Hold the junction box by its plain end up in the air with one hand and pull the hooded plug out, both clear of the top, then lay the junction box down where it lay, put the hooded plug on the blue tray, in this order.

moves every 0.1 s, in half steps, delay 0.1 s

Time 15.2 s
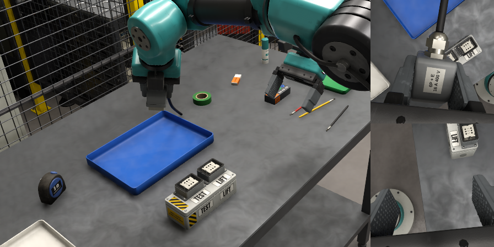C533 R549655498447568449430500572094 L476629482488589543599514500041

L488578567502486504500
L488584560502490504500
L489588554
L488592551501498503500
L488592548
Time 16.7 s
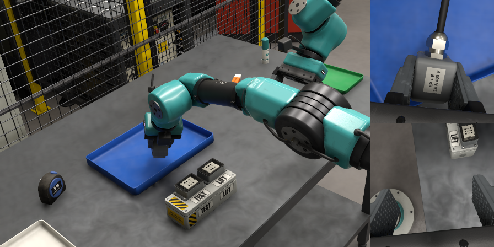C533 R549655498447568449430500572094 L467693521477587543597519515041

hold
hold
L500498500
hold
L500504500
L500508500
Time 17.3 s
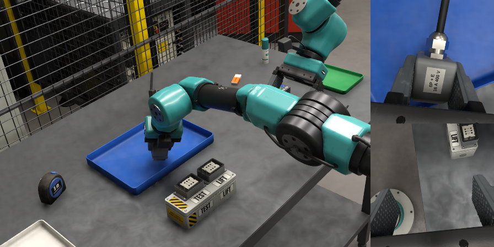C533 R549655498447568448430500572094 L467695522476587543597519515041

L500510500
L500510500
L500512500
L500512500500502500500
L502510501
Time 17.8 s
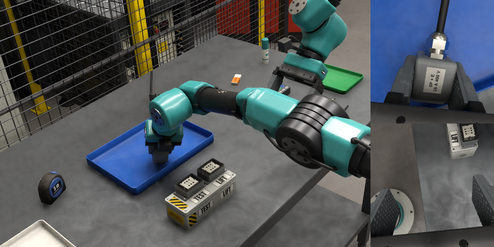C533 R549655498447568448430500572094 L467698522476587543597519514041

L502510501
L500510500
L500510500
L500498500
hold
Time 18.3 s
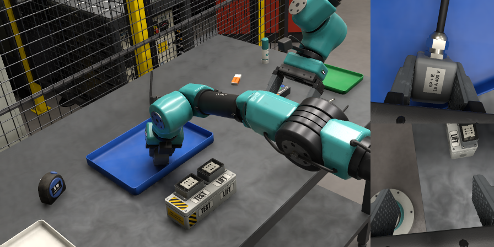C533 R549655498447568448430500572094 L467700522477587543597519514041

hold
L500500500
hold
hold
L500500500500500500535
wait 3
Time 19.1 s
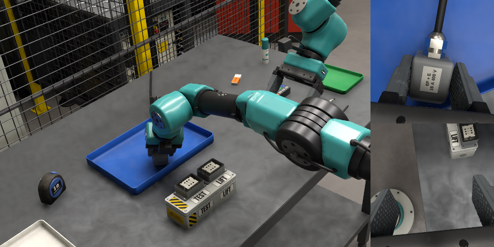C533 R549655498447568448430500572094 L467700522477587543597519514052

hold
hold
L500496500
L500484500
L500466500
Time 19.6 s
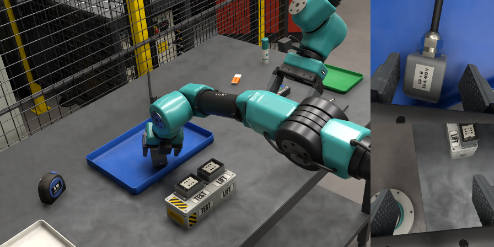C533 R549655498447568448430500572094 L467700522477587543597519514076

L502446497
L507430492
L511420485
L517418480
L519424476
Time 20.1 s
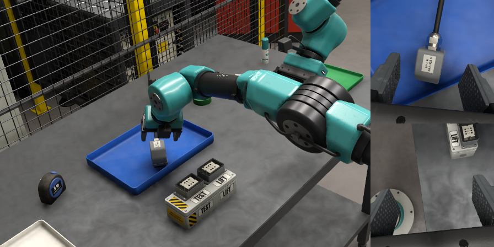C533 R549655498447568448430500572094 L469684521477587543597519514076

L520436477
L516454481
L510470487
L503488495
L501496498
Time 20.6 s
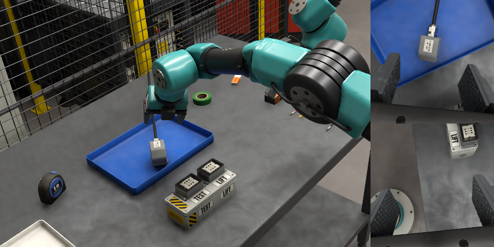C533 R549655498447568448430500572094 L473669515477587543597519514076

hold
hold
hold
hold
hold
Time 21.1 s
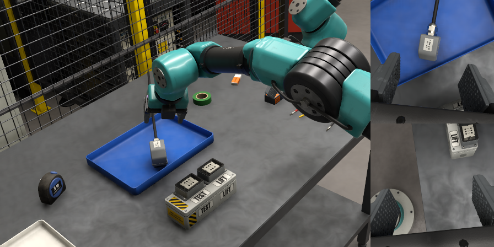C533 R549655498447568448430500572094 L473668515477587543597519514076

hold
hold
hold
hold
hold
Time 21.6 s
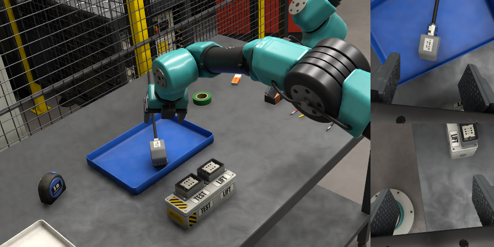C533 R549655498447568448430500572094 L473668515477587543597519514076

done
